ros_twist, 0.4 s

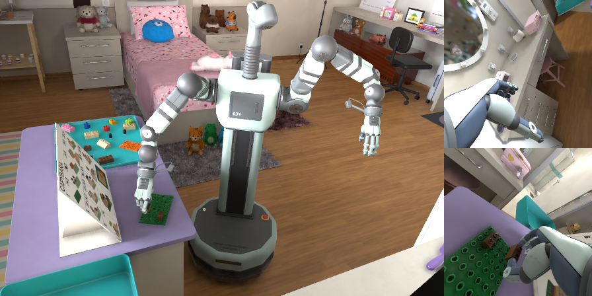R 580 -309 825, 1 0 -100, 100 4 1, 17, tips 14 19 91, 14 58 92, 5 38 53, -8 36 47. L 324 459 1041, 0 0 -100, -100 0 0, 81, tips 13 10 103, 18 -89 104, 3 -90 105, -11 -90 102. Base. Camera 1481 18 1688, -84 -7 -53, -12 99 6

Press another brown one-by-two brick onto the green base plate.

right_twist: {linear: {x: 0.002, y: -0.005, z: -0.051}, angular: {x: 0.01, y: 0.02, z: 0.02}}
right_gripper: {position: 0.001}
right_thumb: {thumb_x: 0.000, thumb_y: 0.000, thumb_z: 0.000}
right_index: {index_x: 0.000, index_y: 0.000, index_z: 0.000}
right_middle: {middle_x: 0.000, middle_y: 0.000, middle_z: 0.000}
right_ring: {ring_x: 0.000, ring_y: 0.000, ring_z: 0.000}
left_twist: {linear: {x: 0.000, y: 0.000, z: 0.000}, angular: {x: 0.00, y: 0.00, z: 0.00}}
left_gripper: {position: 0.081}
left_thumb: {thumb_x: 0.000, thumb_y: 0.000, thumb_z: 0.000}
left_index: {index_x: 0.000, index_y: 0.000, index_z: 0.000}
left_middle: {middle_x: 0.000, middle_y: 0.000, middle_z: 0.000}
left_ring: {ring_x: 0.000, ring_y: 0.000, ring_z: 0.000}
cmd_vel: {linear: {x: 0.000, y: 0.000}, angular: {z: 0.000}}
